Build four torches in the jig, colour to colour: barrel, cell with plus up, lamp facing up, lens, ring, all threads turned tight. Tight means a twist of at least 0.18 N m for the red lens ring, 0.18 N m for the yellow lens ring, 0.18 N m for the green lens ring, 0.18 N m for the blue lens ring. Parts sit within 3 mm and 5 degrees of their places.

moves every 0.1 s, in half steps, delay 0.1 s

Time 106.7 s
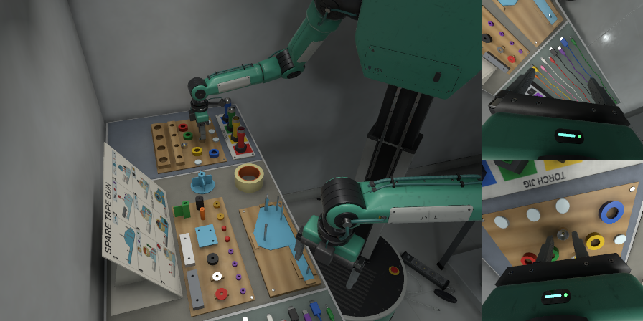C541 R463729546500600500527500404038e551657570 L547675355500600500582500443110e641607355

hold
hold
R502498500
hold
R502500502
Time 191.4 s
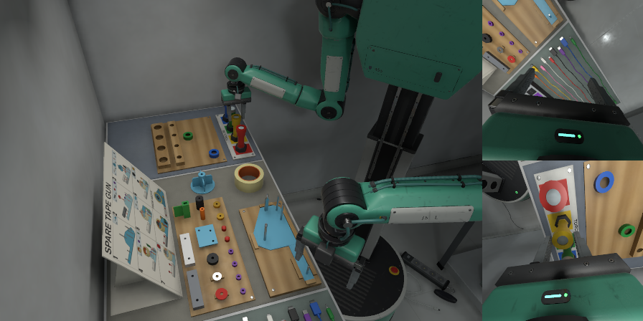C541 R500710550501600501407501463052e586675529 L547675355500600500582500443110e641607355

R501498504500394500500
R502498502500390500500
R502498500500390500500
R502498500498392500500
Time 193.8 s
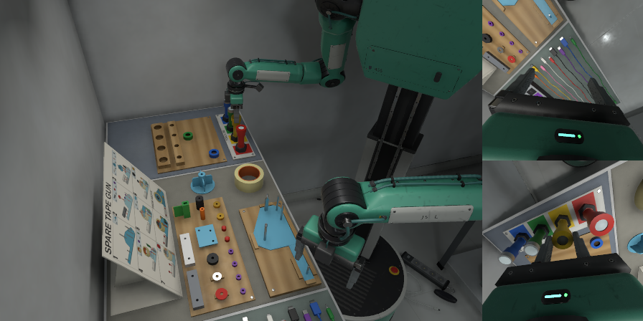C541 R499710550500600501483501401041e590665558 L547675355500600500582500443110e640607355

R502498502500608500500
R502498502498608502500
R502498502498610502500
R502498500500602500500
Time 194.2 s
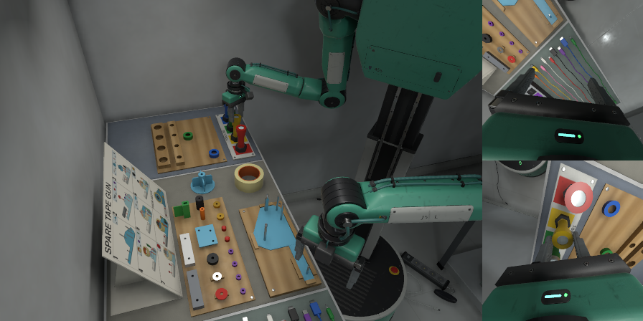C541 R500710550501600501415501447041e588674535 L547675355500600500582500443110e640607355

R502498500500568500500
R502498502500524500511
R502498502500462500500
R500498502500414500500
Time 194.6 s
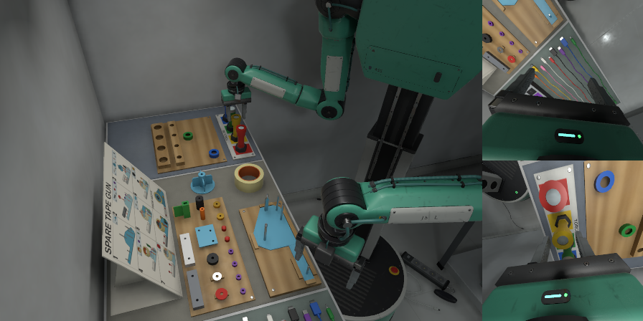C541 R500710550501600501407502463052e587675531 L547675355500600500582500443110e641607355

R502498502500394500500
R502498502498390500500
R502498500498390500500
R502498500500392500500
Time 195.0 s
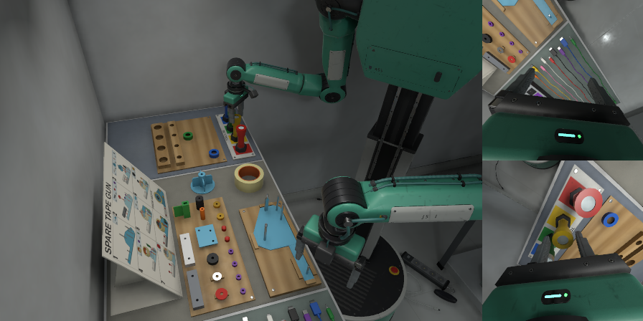C541 R499710550500600501465501406052e590668553 L548675355500600500582500443110e640607355

R502498500500392500500
R502498502498392500500
R502498502498390500500
R502498502498392500500e476440581
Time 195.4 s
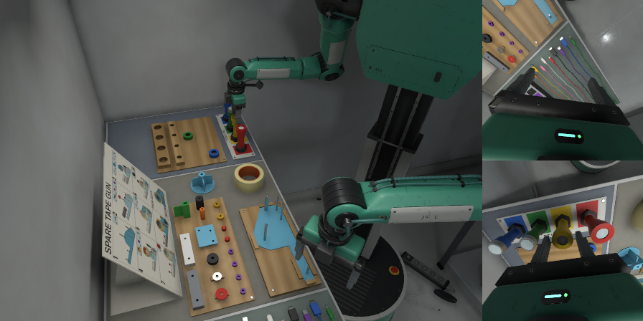C541 R499710550499600501554501416052e588655574 L547675355500600500582500443110e640607355

R502498502500392500500
R502498500500392500500
R504496499498392500500
R504496501498398500500e458436557
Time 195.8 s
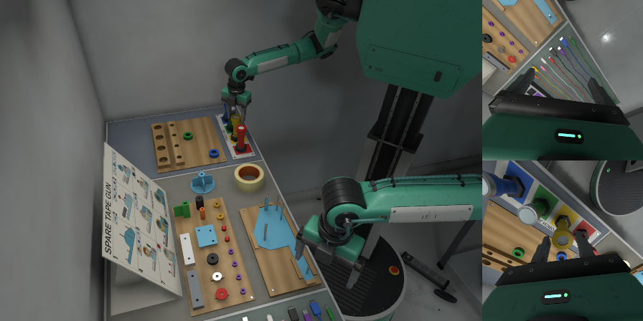C541 R499709550499600500596501473052e581640591 L547675355500600500582500443110e640607355

R502498502500432500500
R502498500500468500500
hold
hold
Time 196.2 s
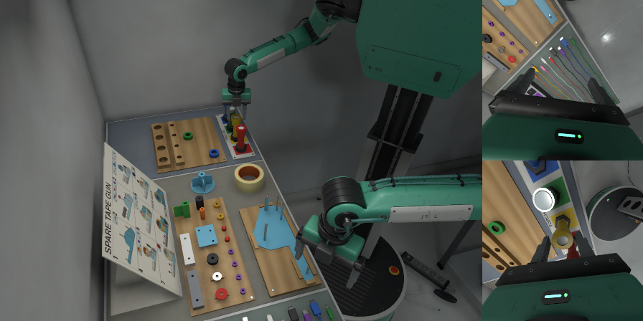C541 R499709550499600500600501506052e577634596 L547675355500600500582500443110e640607355

hold
hold
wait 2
R502498502500546500485
R502498502500592500500
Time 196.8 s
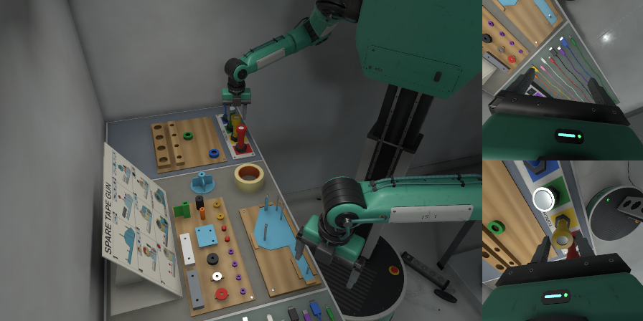C541 R499709551499600500600501501052e579637594 L547675355500600500582500443110e640607355

R502498500500608500500e542576431
R502498500500608502500
R502498500500608502500
R502498500500610500494
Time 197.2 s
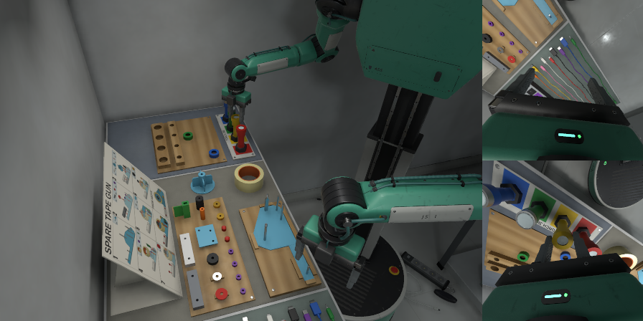C541 R499710550499600500569501428041e587652578 L547675355500600500582500443110e640607355

R500498500500608500500e518564408
R500498500500608500500
R502498500500608502500
R502498502500608502500
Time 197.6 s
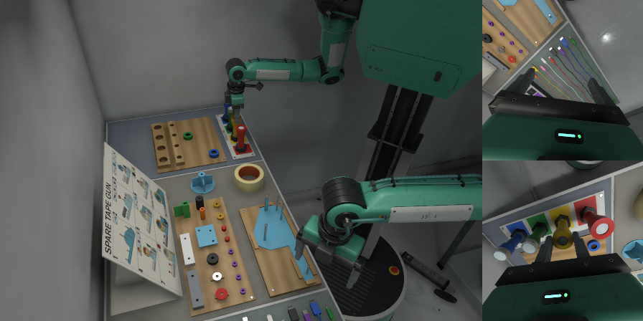C541 R499710550500600501483501402041e590665558 L547675355500600500582500443110e640607355

R502498502500608502500
R500498502500610500500
R500498502500608500500
R502498502500602502500
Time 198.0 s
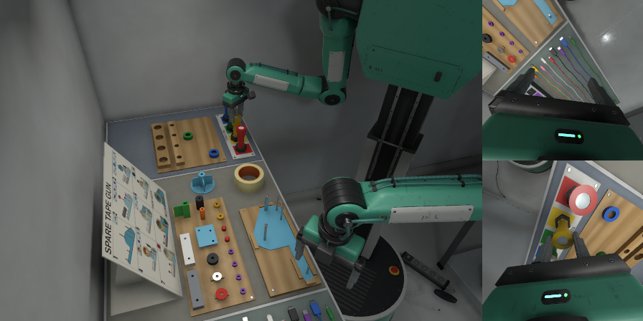C541 R500710550501600501422502438041e588673536 L547675355500600500582500443110e640607355

R502498500500568502500
R502498500498522500511
R502498502498464500500
R502498502500416502500
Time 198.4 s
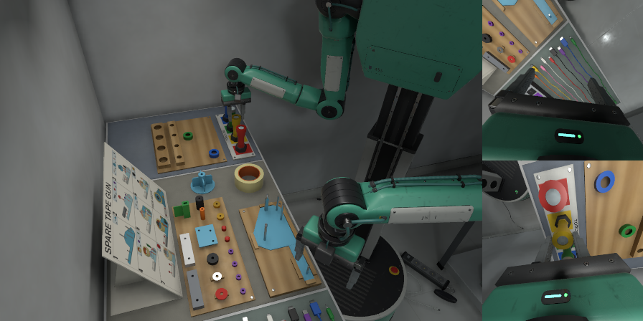C541 R500710550501600500405502470052e587674531 L547675355500600500582500443110e641607355

R502498502500394502500
R502498502500390500500
R502498500500390498500
R502498500498392500500
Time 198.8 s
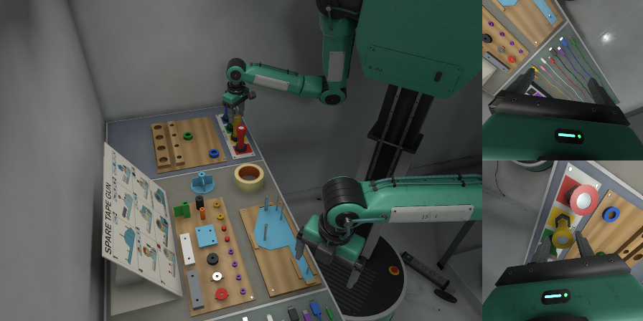C541 R499710550500600502455502411052e590667553 L548675355500600500582500443110e640607355

R502498502498392500500
R502498502500390500500
R502498502500390500500
R502498500498392500500
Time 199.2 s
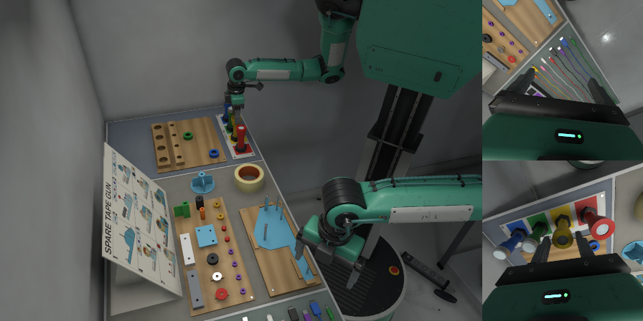C541 R499710550499600502536502407052e588655575 L547675355500600500582500443110e640607355

R502498500498394500500e469438576
R502498502498392500500
R504496501500392500500
R504496501500398500500e456436557
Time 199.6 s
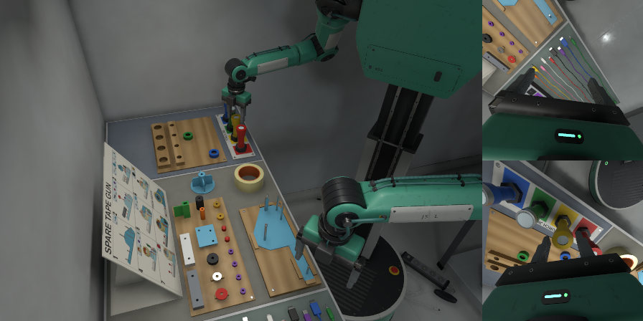C541 R499710551499600500593501463052e581640591 L547675355500600500582500443110e640607355

R502498500498430500500
R502498500498476500485
R502498500500536500500
R502498500500586500500
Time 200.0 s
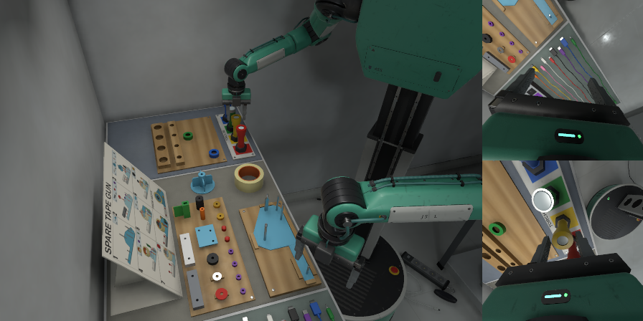C541 R499710551499600500600501500043e578637594 L547675355500600500582500443110e640607355

R502498500500608500500e544576433
R502498500500612502500
R502498500502610502493
R502498502500610500500
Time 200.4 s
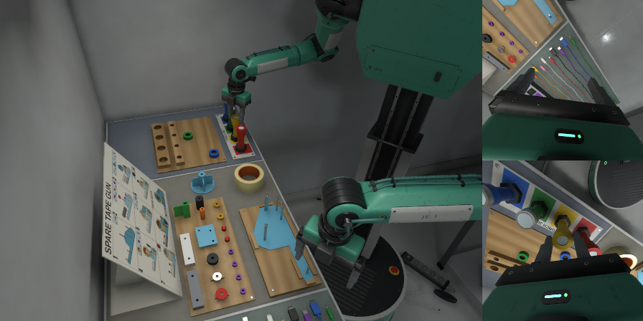C541 R499710550499600500570501428042e587652579 L547675355500600500582500443110e640607355

R502498502500608500504e520566406
R502498500500608500500
R502498500500608500500
R502498500500608502500
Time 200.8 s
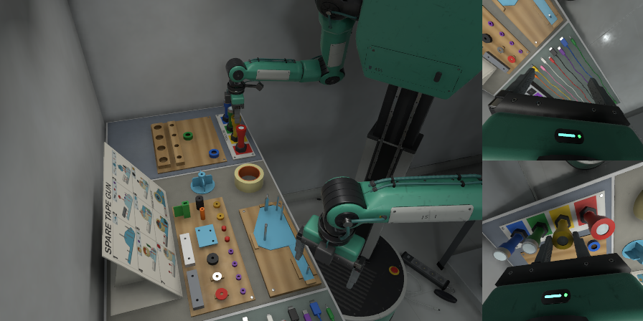C541 R499710550500600501483501401041e590665558 L547675355500600500582500443110e640607355

R502498500500610502500
R500498500498608500500
R500498502498608500500
R502498502500602502500
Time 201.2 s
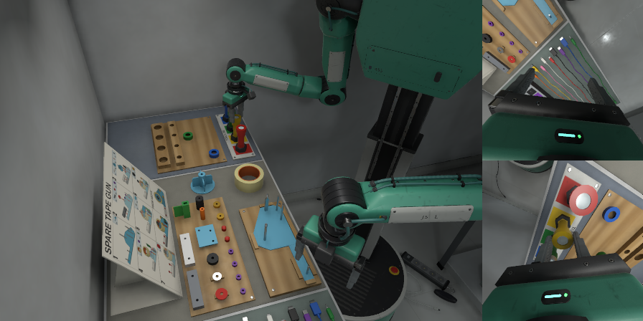C541 R500710550501600501422502438041e588673536 L547675355500600500582500443110e640607355

R502498500500570502500
R502498500500524502511
R500498502500464502500
R500498502500414500500
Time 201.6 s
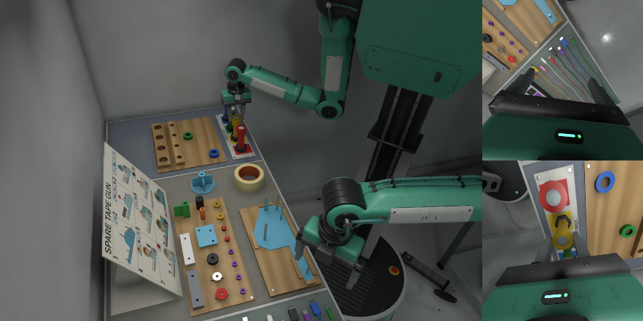C541 R500710550501600501405501470052e587675531 L547675355500600500582500443110e641607355

R503498504500394500500
R502500502498392500500
R502498500498392500500
R502498500500390500500
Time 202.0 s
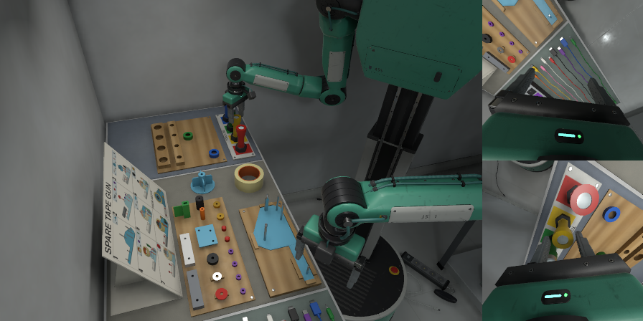C541 R499710550500600501455501411052e590668553 L548675355500600500582500443110e640607355

R502498500500392500500
R502498502498392500500
R502498502498392500500
R504498501500392500500
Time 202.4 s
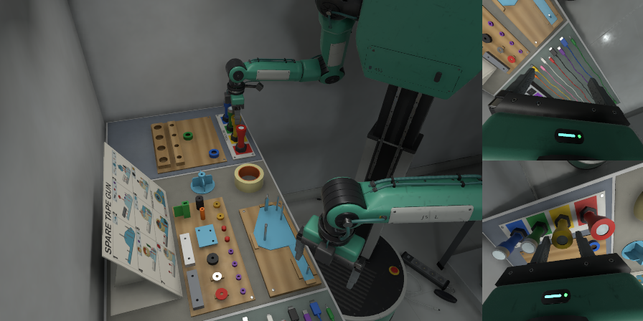C541 R499710550499600501535501406052e588655574 L547675355500600500582500443110e640607355

R504496501500392500500
R502496500498392500500e463434573
R502498500498390500500
R502498502500396500500
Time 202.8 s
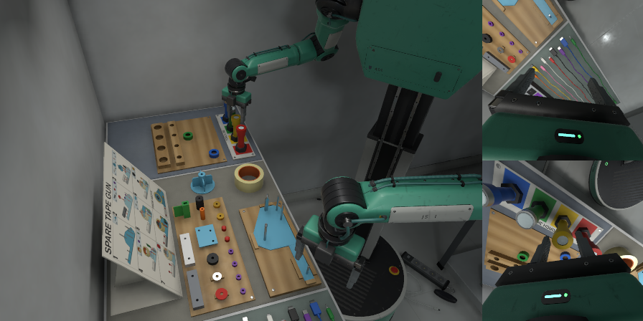C541 R499710550499600500593501464052e581640592 L547675355500600500582500443110e640607355

R502498502500434500500
R502498502498470500500
R504496499498490500500
hold
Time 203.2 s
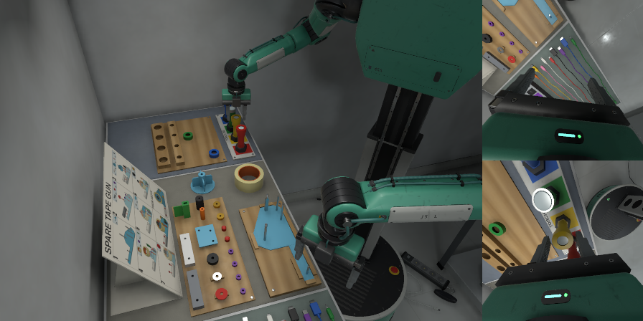C541 R499710551499600499600501506052e576633597 L547675355500600500582500443110e640607355

hold
hold
hold
hold
R502500502500540500481e518534475
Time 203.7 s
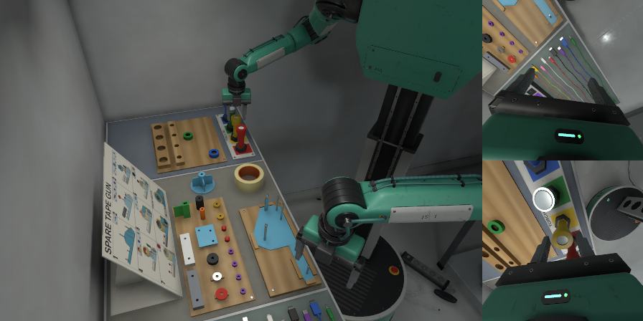C541 R499710550499600499600501506052e576633597 L547675355500600500582500443110e640607355

R502500500500578500500
R502498498500592500500
R502498500502592500500e533562438
R502498500500592500500
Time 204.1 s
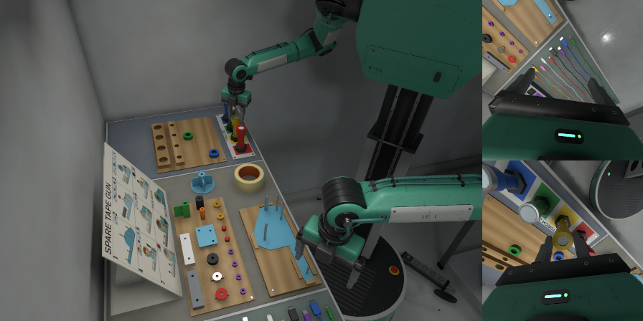C541 R499710551499600500583501445041e584646586 L547675355500600500582500443110e640607355

R502498500500592502490
R502498500500592502500
R502498500500588500500
R500498500500568500500e509542438
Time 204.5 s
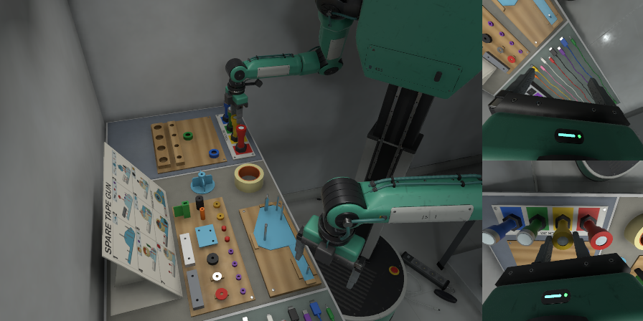C541 R499710550500600501529501404041e589658571 L547675355500600500582500443110e640607355

R502500500500548502500
R502500502500538502500
R502498502500536500500
R502498502500536500500
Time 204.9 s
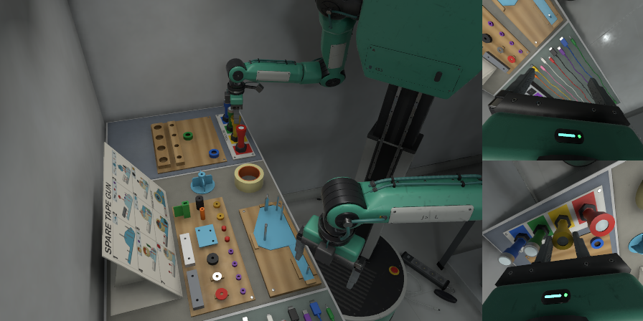C541 R499710550500600501496501400041e590663562 L547675355500600500582500443110e640607355

R502500500500536500500
R502500502500538500500
R502500502500536502500
R502498502500490500500
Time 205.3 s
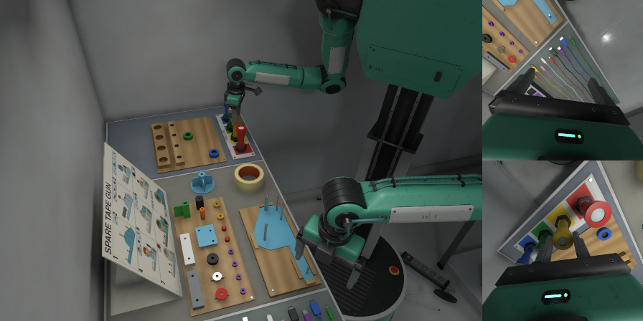C541 R500710550500600501470501405041e590666555 L548675355500600500582500443110e640607355

hold
hold
hold
hold
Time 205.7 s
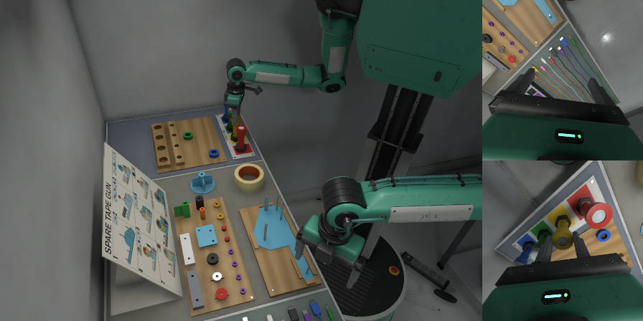C541 R499710550500600501480501402041e590665558 L547675355500600500582500443110e640607355

R502498500500512500500
R500500500500526500500
R500500502500528500500
R502500500500522502500
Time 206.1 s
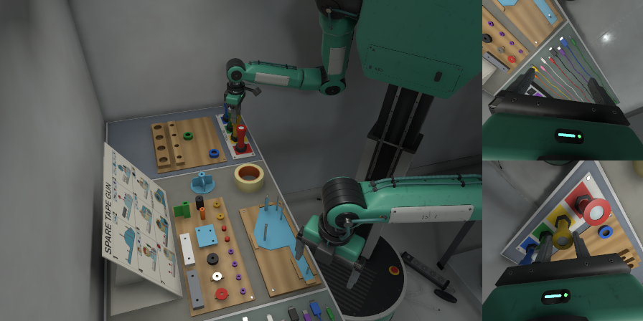C541 R499710550501600501465501406041e590667554 L548675355500600500582500443110e640607355

R502500502500516502500
R502500502500512500500
hold
hold
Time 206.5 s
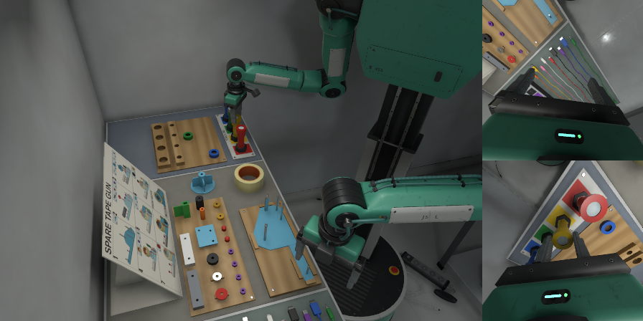C541 R499710550501600501459501409041e590668552 L547675355500600500582500443110e640607355

R500500500500502500511
hold
R502498502
hold
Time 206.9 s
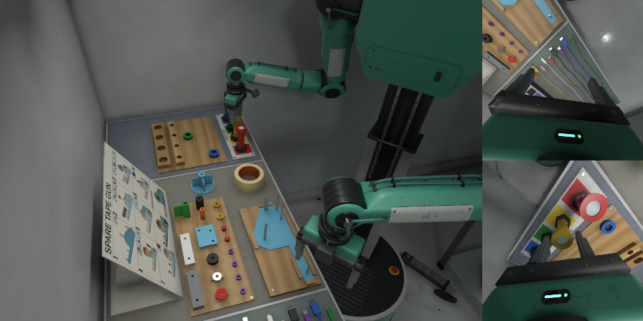C541 R499710550501600501459501409052e590668552 L547675355500600500582500443110e640607355

R502494500500498500500
R502474500500484500500
R499454496500470500500
R486448478500464500500
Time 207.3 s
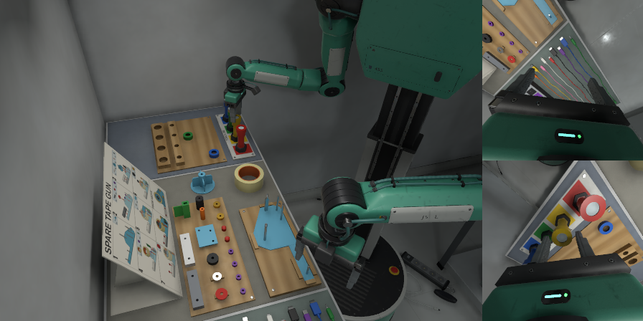C541 R499705550501600501470501405052e589666556 L547675355500600500582500443110e640607355

R469456456500462500500
R455492442500462500500
R450530437500462500500
R452550437500462500500
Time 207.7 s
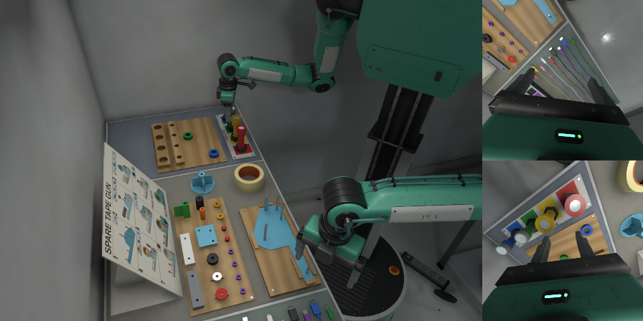C541 R489704538501600502499502400052e577666559 L547675355500600500582500443110e640607355

R454558440500462500500
R460566448498462502500
R465568455498462502500
R477562467500464500500
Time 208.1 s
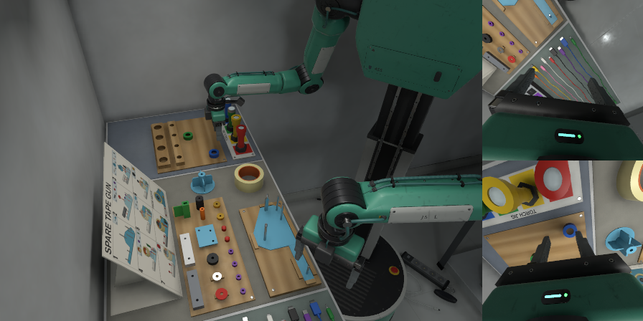C541 R479719526500600502528501404052e566667558 L547675355500600500582500443110e641607355

R485552480500466500500
R495538491498478502500
R499524496
R502514500
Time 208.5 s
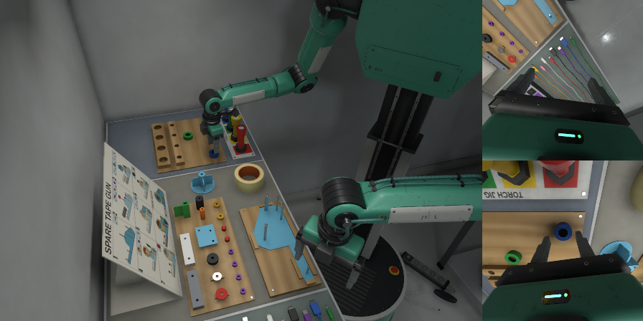C541 R477728523500600501544501410052e562666558 L547675355500600500582500443110e641607355

R502506500
hold
hold
R502498502
hold
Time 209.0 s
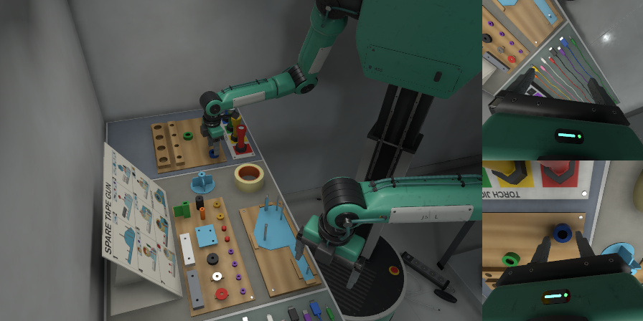C541 R477729523499600501543501410052e562666558 L547675355500600500582500443110e641607355

R504500501
R504512501
R504526501
R502526502
R502516502
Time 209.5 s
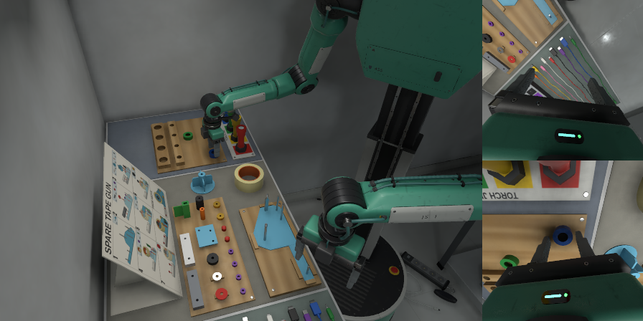C541 R477733523500600501543501410052e562667557 L547675355500600500582500443110e641607355

R502506500
hold
hold
R502498502500500500485
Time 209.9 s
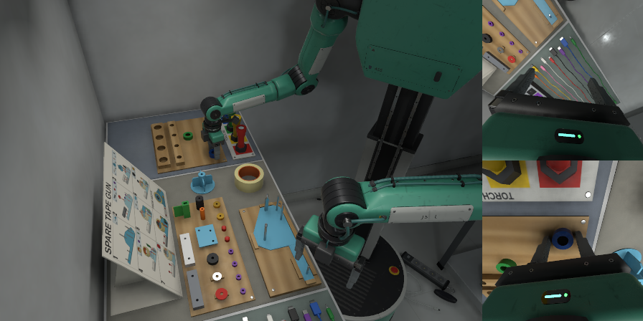C541 R477735523499600501543501410052e562667556 L547675355500600500582500443110e641607355

hold
hold
hold
R502494502500498500500
R505470507500486500493
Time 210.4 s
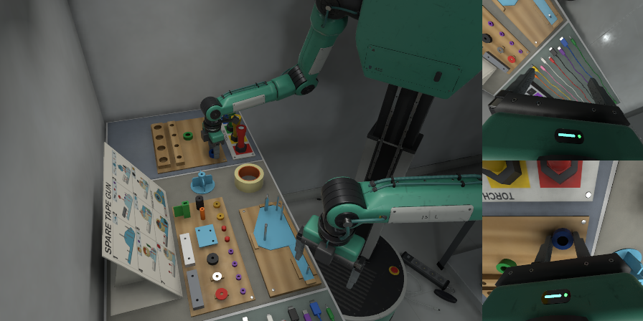C541 R477735523500600501544501410042e562667557 L547675355500600500582500443110e641607355

R507446517500474500500
R511430543500468500504
R515426569500466500500
R519432584500468498500e517454572
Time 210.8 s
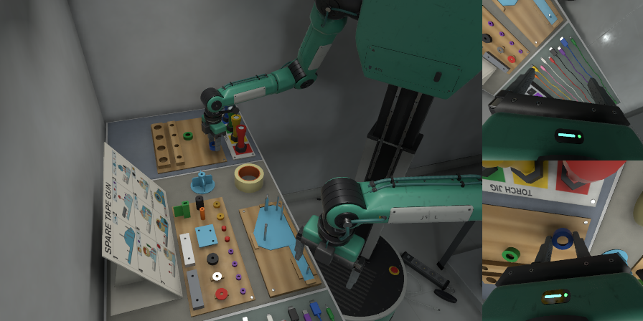C541 R478723530499600501560502420042e563660570 L547675355500600500582500443110e641607355

R520442590500468498500
R520448594500468500500
R518452594500468500500
R519454596500468500500
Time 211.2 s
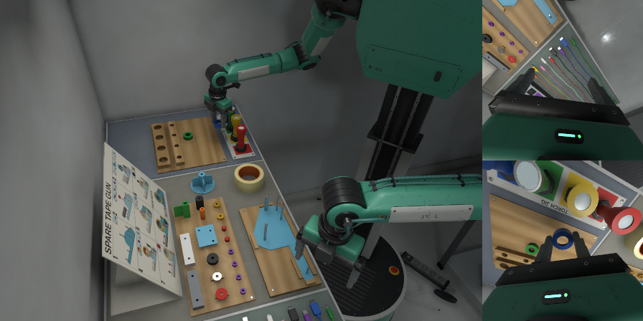C541 R482711550499600501578501438042e569647585 L547675355500600500582500443110e641607355

R519458598500468500500
R520462602500468500500
R517470601498468500500e533462529
R516486593500468500500e531488507
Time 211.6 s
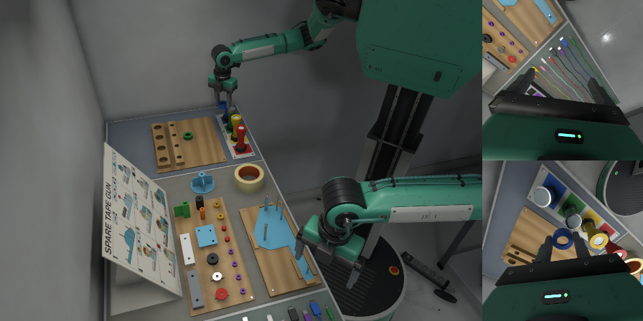C541 R487701575499600500592501462042e576635595 L547675355500600500582500443110e641607355

R515502575500470500500e525506494
R509516547500482502500e516520483
R506524523e507522483
R503518508
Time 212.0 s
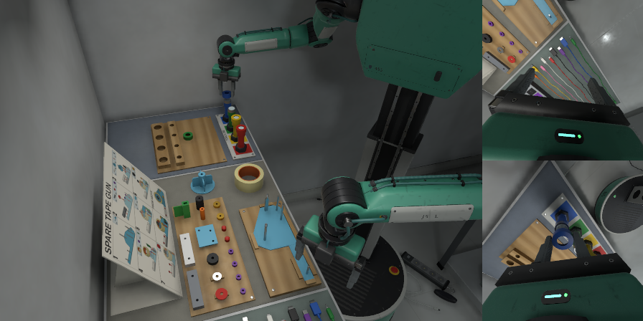C541 R489704586499600500597501475042e581638593 L547675355500600500582500443110e640607355

R505508503502500500500
hold
hold
R502498500
